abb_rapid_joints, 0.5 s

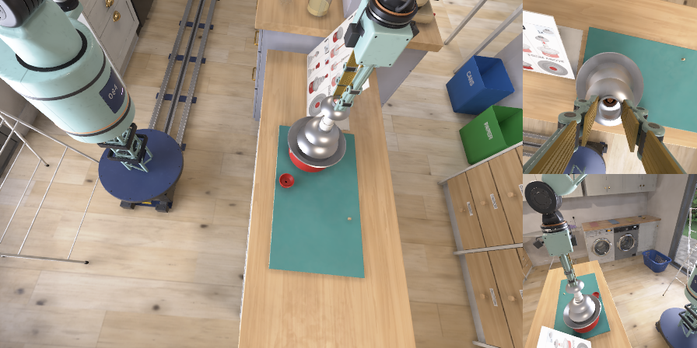R joints 6 43 82 0 55 -10, 909 -100 349, 0 0 -100, 6 -100 0, 40. Torso joints 228. Base. Camera 677 -598 884, 4 40 -92, 99 8 8
MoveAbsJ [6.4,42.8,82.5,-0.2,54.7,-9.9], vmax, fine, tool0;
g_MoveTo 40.2;
Set_torso [227.8];
Set_base [0.0,0.0,0.0];

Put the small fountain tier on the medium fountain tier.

MoveAbsJ [6.4,45.3,84.4,-0.3,50.3,-9.8], vmax, fine, tool0;
g_MoveTo 0.9;
